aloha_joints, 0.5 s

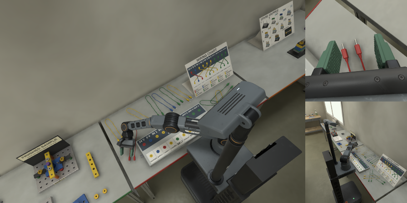R joints -47 76 44 55 74 64, 373 546 78, -60 50 -62, 65 76 -1, 60. Torso joints 581. Base. Camera -185 478 1287, 56 -20 -81, -50 -86 -13
[-0.814, 1.335, 0.767, 0.953, 1.293, 1.115, 0.64, 0.581, 0.000, 0.000, 0.000]

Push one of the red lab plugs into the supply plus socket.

[-0.814, 1.406, 0.715, 0.955, 1.285, 1.098, 0.24, 0.581, 0.000, 0.000, 0.000]
